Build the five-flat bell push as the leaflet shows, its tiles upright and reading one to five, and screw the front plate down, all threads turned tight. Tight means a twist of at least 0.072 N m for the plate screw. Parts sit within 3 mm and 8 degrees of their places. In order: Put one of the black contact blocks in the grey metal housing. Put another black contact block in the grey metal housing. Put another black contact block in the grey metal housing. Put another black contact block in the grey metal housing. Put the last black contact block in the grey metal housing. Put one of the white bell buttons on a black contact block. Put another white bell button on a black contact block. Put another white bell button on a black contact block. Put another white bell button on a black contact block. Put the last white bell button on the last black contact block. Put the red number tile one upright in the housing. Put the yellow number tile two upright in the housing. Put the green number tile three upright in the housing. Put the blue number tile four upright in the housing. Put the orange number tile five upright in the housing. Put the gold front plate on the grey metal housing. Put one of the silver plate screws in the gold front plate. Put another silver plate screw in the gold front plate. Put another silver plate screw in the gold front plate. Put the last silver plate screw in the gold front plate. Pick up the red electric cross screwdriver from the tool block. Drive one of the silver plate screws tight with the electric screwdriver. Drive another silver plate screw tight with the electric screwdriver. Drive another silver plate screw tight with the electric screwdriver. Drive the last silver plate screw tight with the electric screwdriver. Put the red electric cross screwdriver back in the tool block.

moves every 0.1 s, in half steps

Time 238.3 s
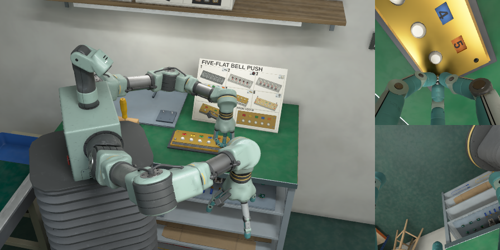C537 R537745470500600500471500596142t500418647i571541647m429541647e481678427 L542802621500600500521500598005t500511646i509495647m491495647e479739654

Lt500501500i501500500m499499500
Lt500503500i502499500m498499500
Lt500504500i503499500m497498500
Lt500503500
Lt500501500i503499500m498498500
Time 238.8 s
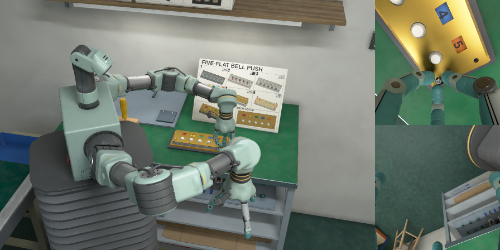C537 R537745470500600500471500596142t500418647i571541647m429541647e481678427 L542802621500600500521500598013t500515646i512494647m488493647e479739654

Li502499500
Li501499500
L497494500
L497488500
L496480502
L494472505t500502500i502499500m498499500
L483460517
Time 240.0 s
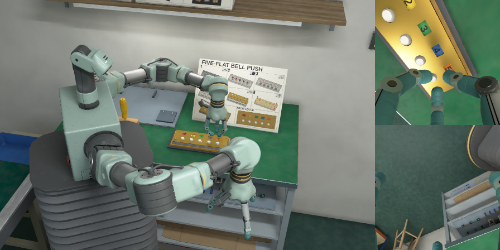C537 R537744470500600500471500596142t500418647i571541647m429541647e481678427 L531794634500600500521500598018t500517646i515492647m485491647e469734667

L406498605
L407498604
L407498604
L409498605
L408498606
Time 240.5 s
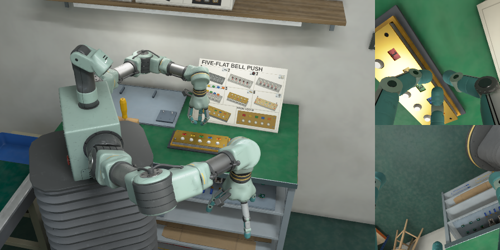C537 R537744470500600500471500596142t500418647i571541647m429541647e481678427 L515794653500600500521500598018t500517646i515492647m485491647e448732682

L408498606
L406498605500502500500
L407500604
L407500604
L411504601
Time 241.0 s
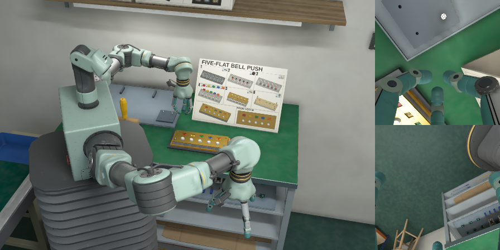C537 R537744470500600500471500596142t500418647i571541647m429541647e481678427 L495794676500600500522500598018t500517646i515492647m485491647e425730690

L421516591
L435530572
L458540546
L477540523
L491528509
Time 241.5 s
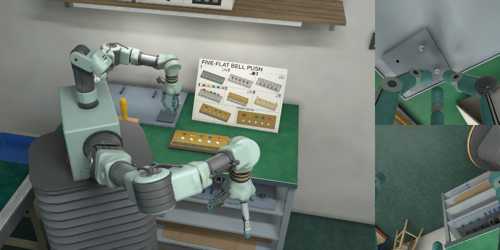C537 R537744470500600500471500596142t500418647i571541647m429541647e481678427 L483800690500600500522500598018t500517646i515492647m485491647e413729692

hold
hold
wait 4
L500498497
hold
hold
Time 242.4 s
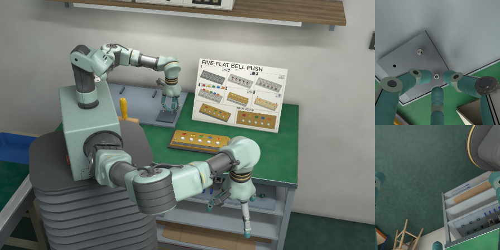C537 R537744470500600500471500596142t500418647i571541647m429541647e481678427 L483802690500600500522500598018t500517646i515492647m485491647e413730692

hold
L498506499
L498516496
L498520496
L497518498t500496500i496502500m504503500
L498512499m505503500
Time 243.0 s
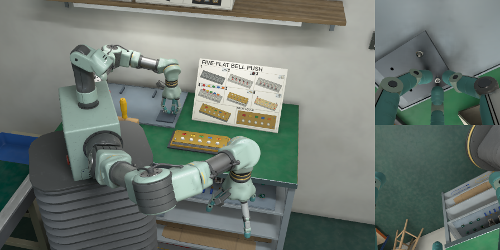C537 R537744470500600500471500596142t500418647i571541647m429541647e481678427 L483805690500600500522500598014t500515646i513493647m487492647e414731691

Lt500495500i495502500m505503499
L498502499t500495500i495503500m506503499
Lt500496500i495503500m505503500
Lt500499500i499501500m501500500
Lt500497498i495503497m504502497
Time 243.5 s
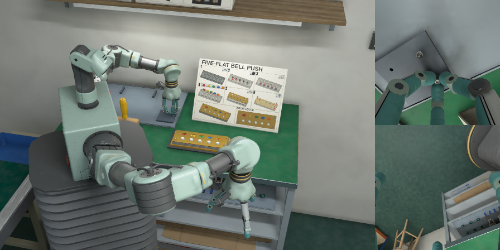C537 R537744470500600500471500596142t500418647i571541647m429541647e481678427 L483806690500600500522500598006t500512647i510495647m491495647e414732691

Lt500493496i491505494m508505494
hold
Lt500494497i493504496
Li493504496m507504496
L498496499
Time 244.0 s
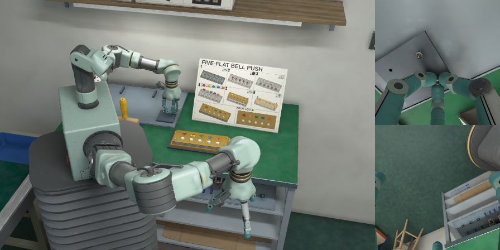C537 R537744470500600500471500596142t500418647i571541647m429541647e481678427 L483806690500600500522500598004t500511646i509495646m491496646e414732691

L498492499
L500486500
L500476500
L503454495
L512436486
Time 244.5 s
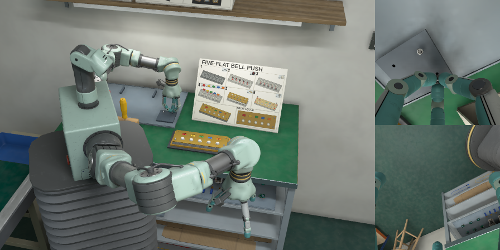C537 R537744470500600500471500596142t500418647i571541647m429541647e481678427 L483802690500600500522500598004t500511646i509495646m491496646e414731692

L538436463
L567448440
L591468420
L602482411
L606492406
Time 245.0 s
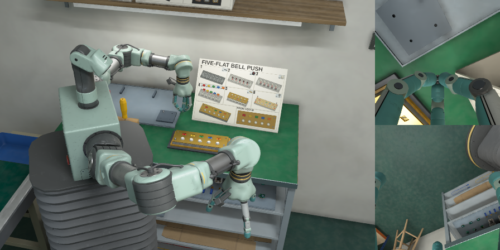C537 R537744470500600500471500596142t500418647i571541647m429541647e481678427 L496794678500600500522500598004t500511646i509495646m491496646e427730690

L607496404
L606496406
L606496406
L606496406
L607496404
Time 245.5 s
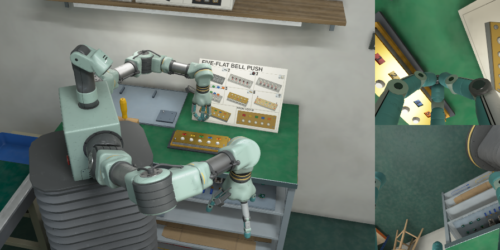C537 R537744470500600500471500596142t500418647i571541647m429541647e481678427 L521794657500600500522500598004t500511646i509495646m491496646e451733680

L607496404
L603498406
L597500412
L586504423
L565512443
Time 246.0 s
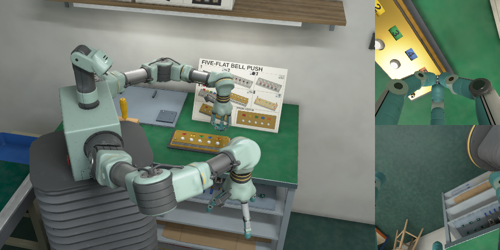C537 R537745470500600500471500596142t500418647i571541647m429541647e481678427 L541794640499600500522500598004t500511646i509495646m491496646e473733664

L542520461
L521518481
hold
L501502498500498497500
Li493505496m507503496
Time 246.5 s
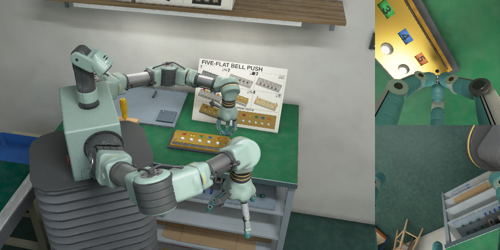C537 R537744470500600500471500596142t500418647i571541647m429541647e481678427 L545797636500600500521500598004t500511646i509495646m491496646e478735657

hold
hold
L496500502500500500500
L496504502
L493510503
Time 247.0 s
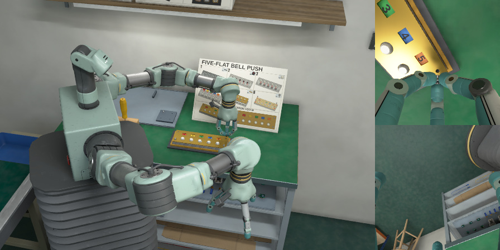C537 R537745470500600500471500596142t500418647i571541647m429541647e481678427 L545798636500600500521500598004t500511646i509495646m492495646e478735657

L494510501
L496510502
L497508500
L497506500
L497504500
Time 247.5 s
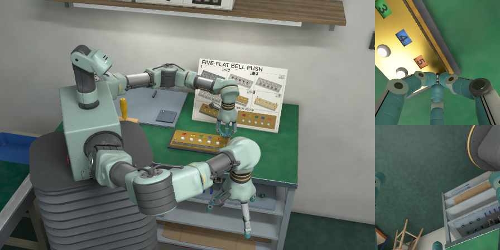C537 R537745470500600500471500596142t500418647i571541647m429541647e481678427 L545800636500600500521500598004t500511646i509495646m492495646e477736657

hold
L497502500
L497502500m506505497
L497502500
L497502500
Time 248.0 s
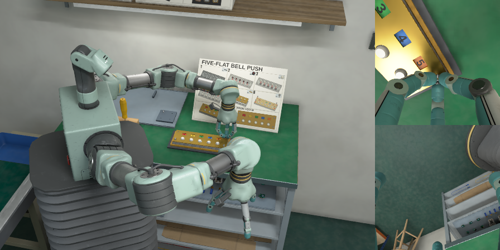C537 R537745470500600500471500596142t500418647i571541647m429541647e481678427 L545801636500600500521500598004t500511646i509495646m491496646e477737657

L497502500
L497502500
L497502500
L497502500
hold
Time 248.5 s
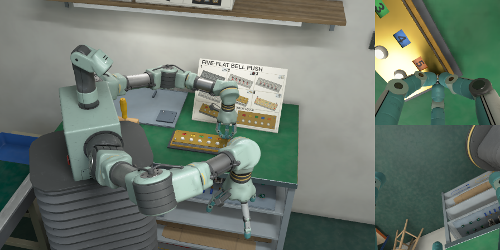C537 R537745470500600500471500596142t500418647i571541647m429541647e481678427 L545802636500600500521500598004t500511646i509495646m491496646e477738657

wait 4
L494498501
hold
Li493504496m507503496
L496498502
hold
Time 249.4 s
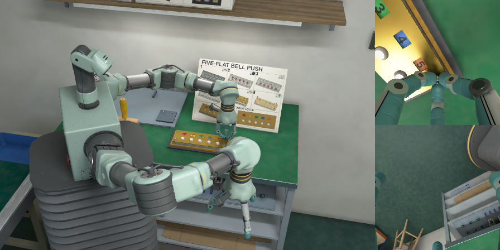C537 R537745470500600500471500596142t500418647i571541647m429541647e481678427 L545802636500600500521500598004t500511646i509495646m491495646e477738657

hold
Lt500497498i496502498m503502498
Lt500501500i499500500m500501500
Lt500502500i501499500m499499500
Lt500503500i503499500m498498500
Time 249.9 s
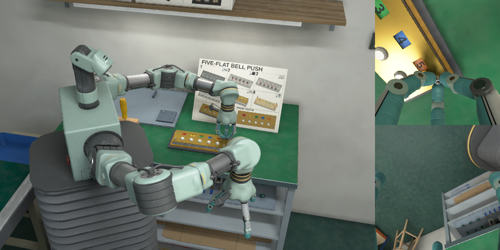C537 R537745470500600500471500596142t500418647i571541647m429541647e481678427 L545802636500600500521500598007t500512646i510494647m490495647e477738657

Lt500503500i503499500m497498500
hold
Lt500501500i502499500m498499500
hold
L497496500i501499500m499499500
L497492500
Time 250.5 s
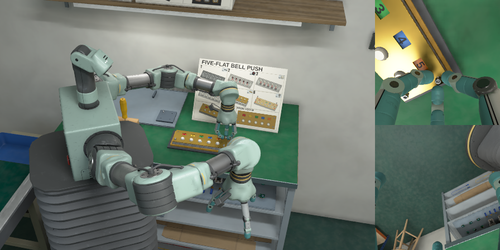C537 R537745470500600500471500596142t500418647i571541647m429541647e481678427 L545802636500600500521500598014t500515646i513493647m487493647e477738657

L497486500
L496478502
L490468508t500502500i502499500m498499500
L476458517
L453458535i501499500
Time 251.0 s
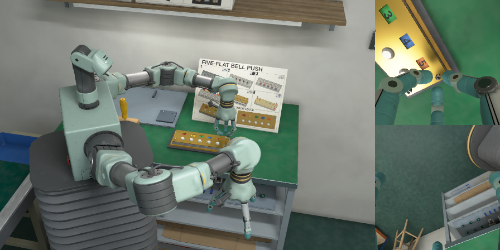C537 R537745469500600500471500596142t500418647i571541647m429541647e481678427 L543797637501600500521500598017t500517646i515492647m485492647e476735659

L425468557
L404480574499500502500
L390490584
L386496586
L386496586
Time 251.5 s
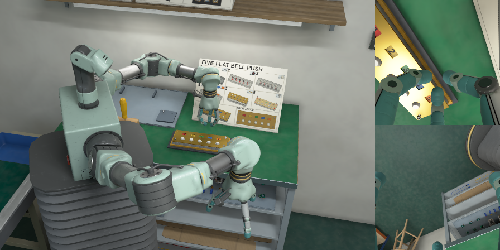C537 R537744470500600500471500596142t500418647i571541647m429541647e481678427 L524794652500600500521500598018t500517646i515492647m485491647e459733675

L387498587
L387498587
L386498586
L386498586
L386498586
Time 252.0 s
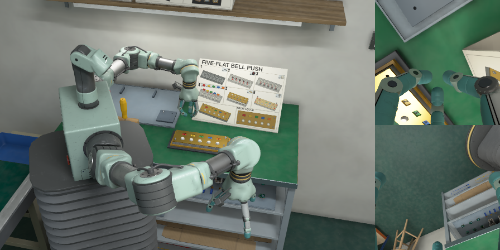C537 R537744470500600500471500596142t500418647i571541647m429541647e481678427 L501794670500600500521500598018t500517646i515492647m485491647e435731687

L386498586
L387498584
L388498585
L394506582
L405518572
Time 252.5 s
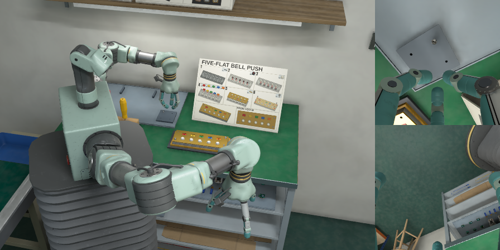C537 R537744470500600500471500596142t500418647i571541647m429541647e481678427 L479794687500600500521500598018t500517646i515492647m485491647e411727692

L426532553
L455542532
L478538514
L492524504
L497510500
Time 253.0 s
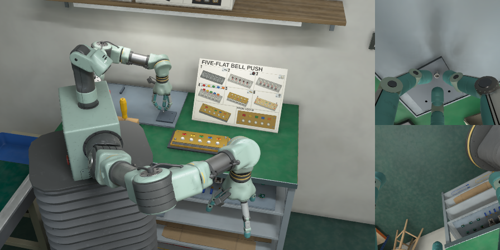C537 R537744470500600500471500596142t500418647i571541647m429541647e481678427 L472801693500600500521501598018t500517646i515492647m485491647e403727692

hold
hold
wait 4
L501498498
hold
hold
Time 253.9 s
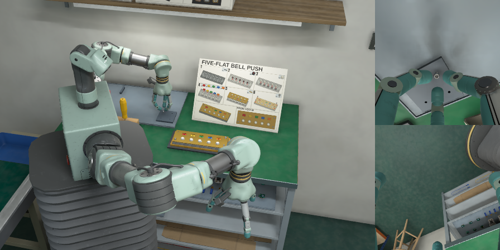C537 R537744470500600500471500596142t500418647i571541647m429541647e481678427 L472802693500600500521500598018t500517646i515492647m485491647e403727692

hold
L497508498
L497518498
L495522497
L498518499t500496500i496502500m504502500
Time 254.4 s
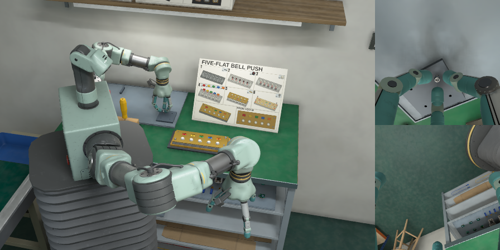C537 R537744470500600500471500596142t500418647i571541647m429541647e481678427 L472805693500600500521500598018t500517646i514492647m485491647e403728692

L498512499i495503500
Lt500496500m504503500
L498502499t500496500i495503500m505503500
Lt500496500i495503500
L498500499t500496500i495503500m505503500
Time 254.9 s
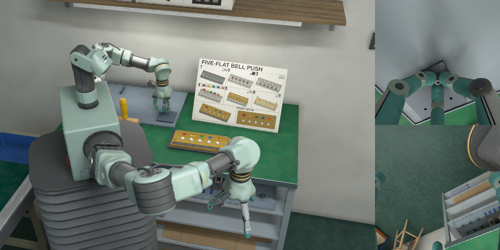C537 R537744470500600500471500596142t500418647i571541647m429541647e481678427 L472806692500600500521500598006t500511647i509495647m490494647e404729692

Lt500498498i496502497m504502497
Lt500495496i492504494m508504494
Lt500494496i491504494m509505494
Li492504495m508504495
Li493504496m507504496
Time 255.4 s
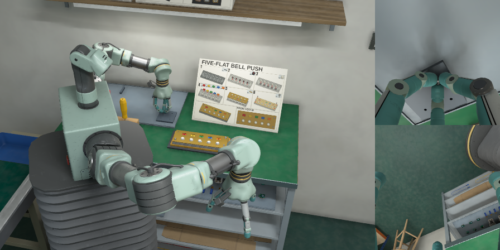C537 R537744470500600500471500596142t500418647i571541647m429541647e481678427 L472806692500600500521500598004t500511646i508496646m491495646e404729692

L498496499
L498492499
L498484499
L498474499
L502454494
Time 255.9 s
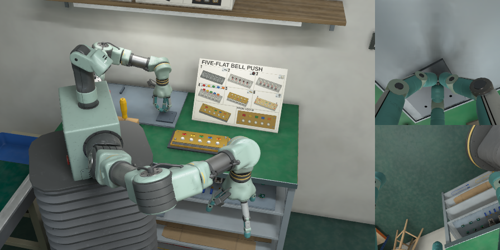C537 R537744470500600500471500596142t500418647i571541647m429541647e481678427 L472804692500600500521500598004t500511646i508496646m491495646e403728692

L507436480
L521436449
L535448412
L547468384
L552484370
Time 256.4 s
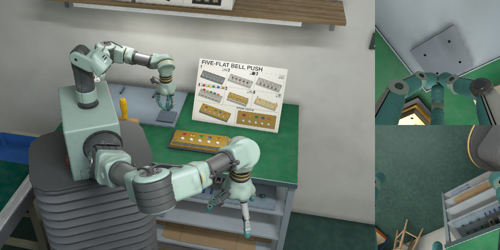C537 R537744470500600500471500596142t500418647i571541647m429541647e481678427 L478794678500600500521500598004t500511646i508496646m491495646e407727692

L554494367e593516492
L554498367e602518487
L549500375e601524481
L543504386e597524478
L532514413e577526478
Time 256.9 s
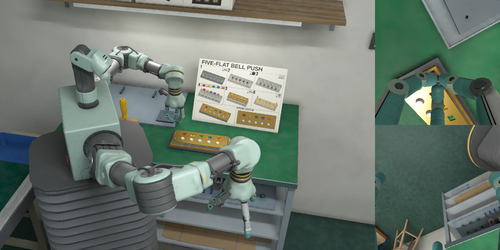C537 R537744470500600500471500596142t500418647i571541647m429541647e481678427 L488794655500600500521500598004t500511646i508496646m491495646e426732690

L521522442e554524482
L512518469
hold
L500502497
hold
hold
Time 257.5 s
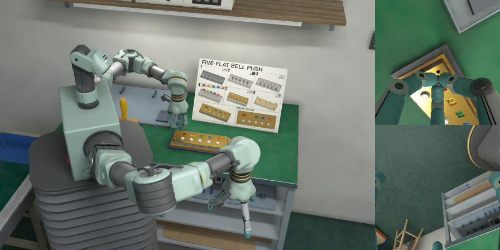C537 R537744470500600500471500596142t500418647i571541647m429541647e481678427 L491797648500600500521500598004t500511646i508496646m491495646e433735687

hold
hold
L497498500m507505496
hold
hold
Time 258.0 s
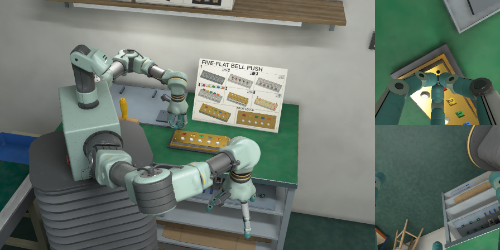C537 R537744470500600500471500596142t500418647i571541647m429541647e481678427 L491797648500600500521500598004t500511646i508496646m491495646e433735688

L497500500
L497506500
L497510500501502498500
L497510500
L497510500
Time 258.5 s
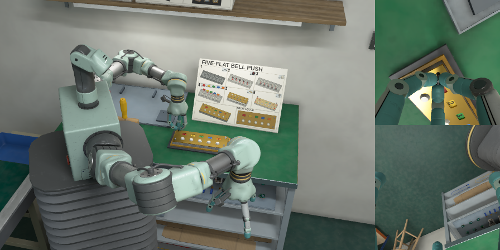C537 R537744470500600500471500596142t500418647i571541647m429541647e481678427 L491798648500600500522500598004t500511646i508496646m491495646e432735687

L497508500500500500500
hold
L498502499
L498502499
L498502499
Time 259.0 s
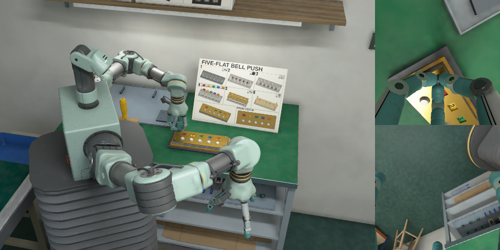C537 R537744470500600500471500596142t500418647i571541647m429541647e481678427 L490800648500600500522500598004t500511646i508496646m491495646e432736687

L498502499
L498502499
L497504500
L497504500
L497504500
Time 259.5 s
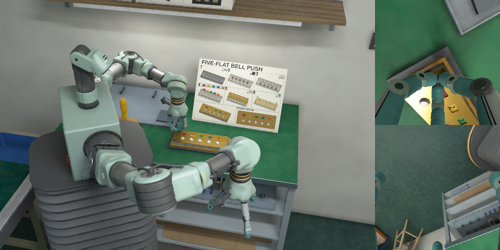C537 R537744470500600500471500596142t500418647i571541647m429541647e481678427 L490801648500600500522500598004t500511646i508496646m491495646e432737687

hold
L500502500
hold
hold
L497498500
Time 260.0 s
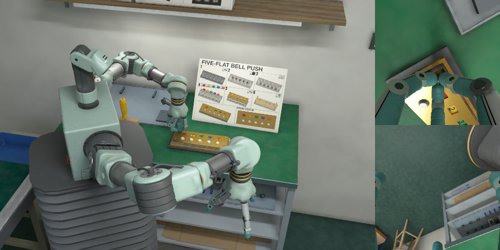C537 R537744470500600500471500596142t500418647i571541647m429541647e481678427 L491802648500600500522500598004t500511646i508496646m491495646e433737687

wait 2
Lt500496499i496503498m504503498
Lt500499500i499500500m501500500
Lt500501500i501499500m499499500
Lt500503500i502499500m498499500
Lt500503499i502499499m498499499
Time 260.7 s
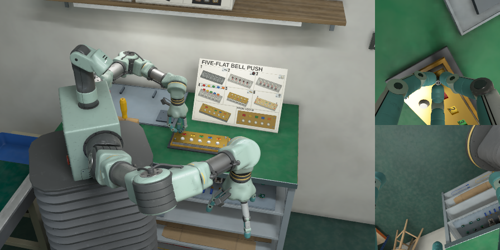C537 R537744470500600500471500596142t500418647i571541647m429541647e481678427 L490802648500600500522500598008t500513646i509495647m489494647e432737687

hold
Li503498500
Lt500500501m499499501
Lt500500501m499499501
L498494499t500501501
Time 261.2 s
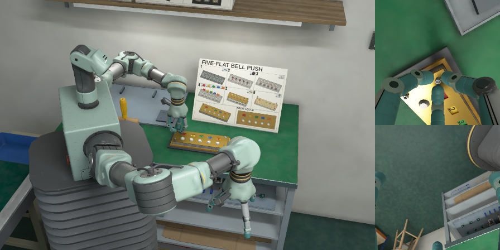C537 R537744470500600500471500596142t500418647i571541647m429541647e481678427 L490802648500600500522500598013t500515646i513493646m487493647e432737687

L498490499
L498480499
L497470500
L493456503
L485442507500510500500
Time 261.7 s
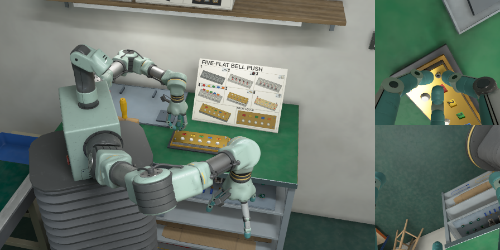C537 R537744470500600500471500596142t500418647i571541647m429541647e481678427 L490797648500600500522500598014t500515647i513493646m487493647e432735688

L472428512500536500500
L457420519500562500500
L444416524500580500500
L434414527500588500500
L432414528500590500500
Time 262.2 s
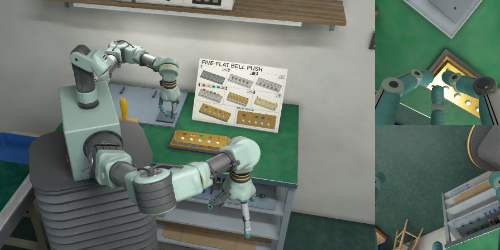C537 R537744470500600500471500596142t500418647i571541647m429541647e481678427 L481781652501600500563499578014t500515647i513493646m487493647e424725691

L430416529502590501500
L430416529502590501500
L430416529502590501500
L430416529499590502500
L430418529499592502500t500506500i506496500m494496500
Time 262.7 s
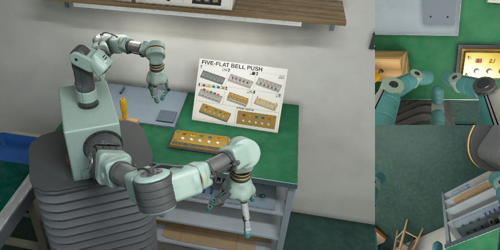C537 R537744470500600500471500596142t500418647i571541647m429541647e481678427 L467764658501600500597499526014t500516647i513493646m487493647e408716692

L430418529499592502500t500515500i513492500m487492500
L428422530502592501500t500522500i520489500m480489500
L424426532502590501500t500525500i523487500m477487500
L417436534502590501500t500518500i518490500m482490500
L409448539499590502500
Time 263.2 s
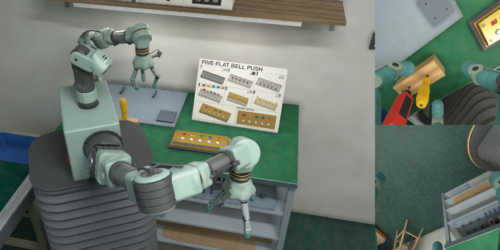C537 R537744470500600500471500596142t500418647i571541647m429541647e481678427 L454750664501600501595500469070t500544647i537479647m463479647e393714691

L405462541499592502500
L405476541499592502500
L409488539500592500500t500501500
Re502498501 L417496534502590501500e411506469
Re502498501 L429502528502590501500e415488465
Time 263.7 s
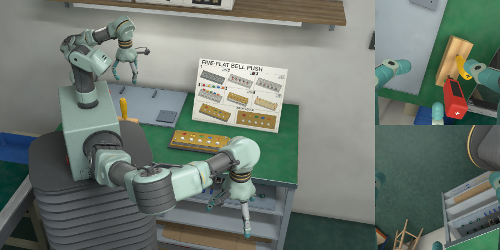C537 R537744470500600500471500596142t500418647i571541647m429541647e481678427 L434746673501600500553499415079t500548647i541476646m458476647e374719686

L445502522502592501500e425470464
L460500516502582501500e443462470
L476498510502554501500
hold
L496498502500510500500
